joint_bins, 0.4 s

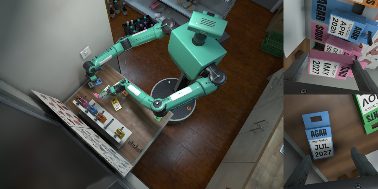R joints 51 30 -35 66 47 -91 14, 750 -351 93, 16 6 -98, -2 100 6, 76. L joints 79 -5 -113 72 1 -71 28, 745 -149 165, 97 -9 -21, 22 9 97, 84. Torso joints 742. Base. Camera 745 407 1441, -20 -30 -93, -85 53 1

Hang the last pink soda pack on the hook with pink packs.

142 118 119 92 124 115 121 176 113 89 118 44 102 143 129 188 128 128 128 128
